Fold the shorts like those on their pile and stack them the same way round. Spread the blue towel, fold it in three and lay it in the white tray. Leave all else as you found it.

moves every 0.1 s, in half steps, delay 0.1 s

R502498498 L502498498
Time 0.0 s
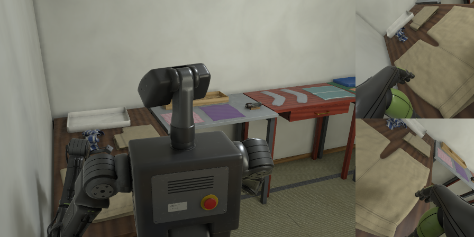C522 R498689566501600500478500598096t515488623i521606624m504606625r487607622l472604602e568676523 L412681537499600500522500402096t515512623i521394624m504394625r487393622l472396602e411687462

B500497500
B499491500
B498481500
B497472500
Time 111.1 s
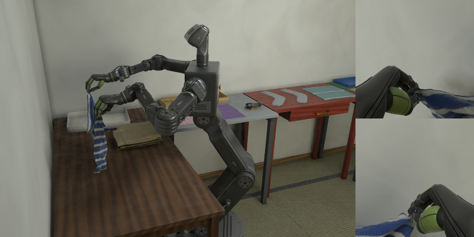C522 R374641708440577479428436474000t515548620i522554625m504554625r488550622l472551610e469617785 L407641614446582481577558527000t517453621i522442626m504449624r487450622l472448609e489631564

hold
R503498505
hold
hold
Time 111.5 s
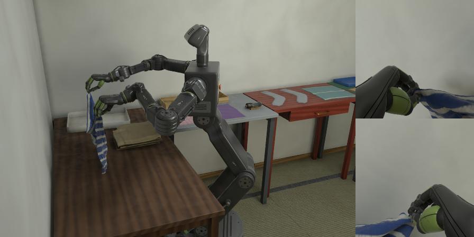C522 R374641709439577479428436474000t515548620i522554625m504554625r488550622l472551610e469617785 L407641614446582481577558527000t517453621i522442626m504449624r487450622l472448609e489631564

hold
hold
hold
hold
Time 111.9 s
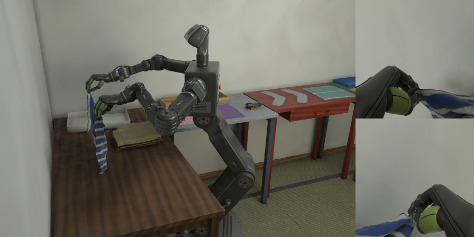C522 R374641709440577479428436474000t515548620i522554625m504554625r488550622l472551610e469617785 L407641614446582481577558527000t517453621i522442626m504449624r487450622l472448609e489631564

hold
hold
hold
hold
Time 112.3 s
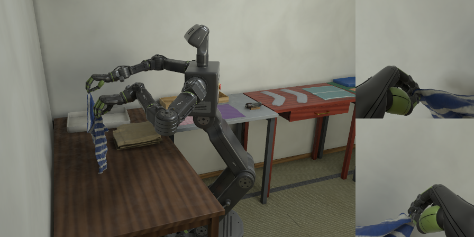C522 R374641709440577479428436474000t515548620i522554625m504554625r488550622l472551610e469617785 L407641614446582481577558527000t517453621i522442626m504449624r487450622l472448609e489631564

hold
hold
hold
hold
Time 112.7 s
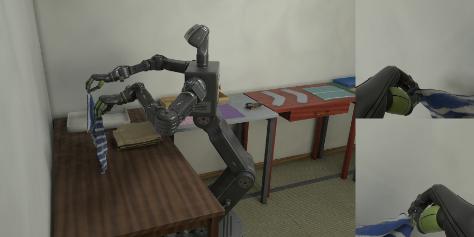C522 R374641709440577479428436474000t515548620i522554625m504554625r488550622l472551610e469617785 L407641614446582481577558527000t517453621i522442626m504449624r487450622l472448609e489631564

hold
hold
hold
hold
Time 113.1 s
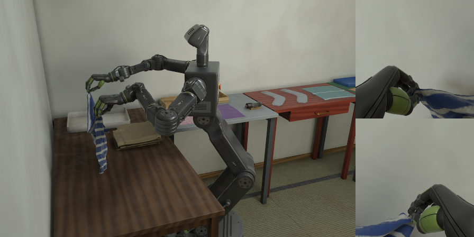C522 R374641709440577479428436474000t515548620i522554625m504554625r488550622l472551610e469617785 L407641614446582481577558527000t517453621i522442626m504449624r487450622l472448609e489631564

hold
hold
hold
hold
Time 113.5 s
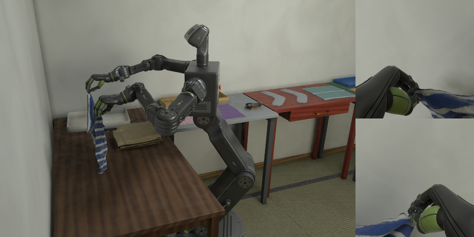C522 R374641709440577479428436474000t515548620i522554625m504554625r488550622l472551610e469617785 L407641614446582481577558527000t517453621i522442626m504449624r487450622l472448609e489631564

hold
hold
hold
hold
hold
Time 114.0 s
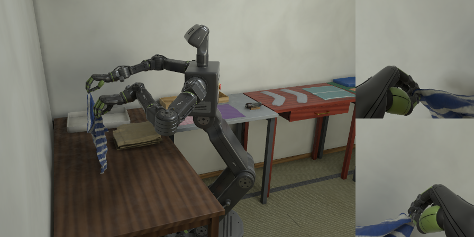C522 R374641709440577479428436474000t515548620i522554625m504554625r488550622l472551610e469617785 L407641614446582481577558527000t517453621i522442626m504449624r487450622l472448609e489631564

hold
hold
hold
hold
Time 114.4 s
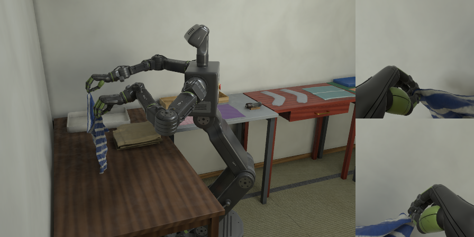C522 R374641709440577479428436474000t515548620i522554625m504554625r488550622l472551610e469617785 L407641614446582481577558527000t517453621i522442626m504449624r487450622l472448609e489631564

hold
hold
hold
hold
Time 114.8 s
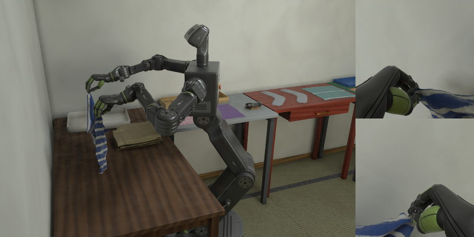C522 R374641709440577479428436474000t515548620i522554625m504554625r488550622l472551610e469617785 L407641614446582481577558527000t517453621i522442626m504449624r487450622l472448609e489631564

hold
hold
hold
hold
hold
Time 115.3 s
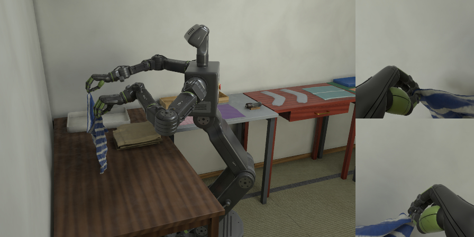C522 R374641709440577479428436474000t515548620i522554625m504554625r488550622l472551610e469617785 L407641614446582481577558527000t517453621i522442626m504449624r487450622l472448609e489631564

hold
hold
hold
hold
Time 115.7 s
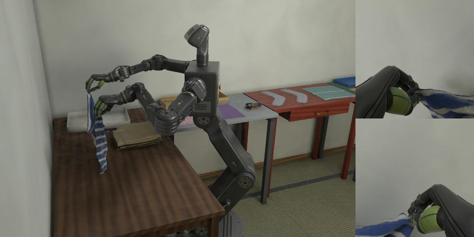C522 R374641709440577479428436474000t515548620i522554625m504554625r488550622l472551610e469617785 L407641614446582481577558527000t517453621i522442626m504449624r487450622l472448609e489631564

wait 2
R504494499 L505494497
R505490497 L506490491500498500500
R506484491 L507486485
R506482487 L508480477500498502500
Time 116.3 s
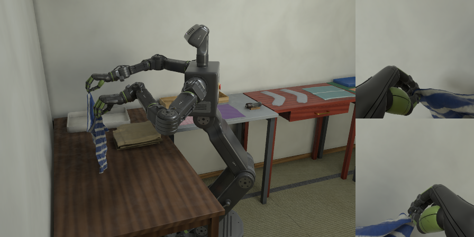C522 R374640708440577479428436474000t515548620i522554625m504554625r488550622l472551610e469617785 L408640613446582481577557528000t517453621i522442626m504449624r487450622l472448609e490630563

R507480485 L511478469
R507478483 L514478466500498502500
R508476479 L514478464
R508480477 L513478462500498502500
